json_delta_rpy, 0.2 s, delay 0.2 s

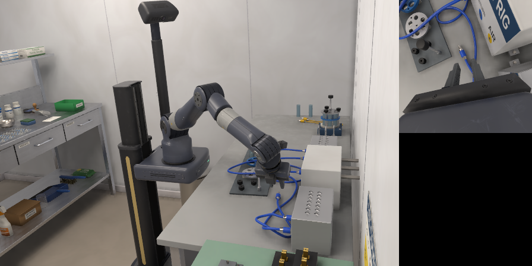R 568 -270 88, 4 56 -83, 100 -8 0, 28. Base. Camera 766 -1450 692, -36 88 -31, 93 35 -9

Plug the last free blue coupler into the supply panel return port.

{"arm": {"position": {"x": -0.3, "y": 3.6, "z": -7.6}, "rotation": {"roll": 1.3, "pitch": -0.2, "yaw": 3.2}}}
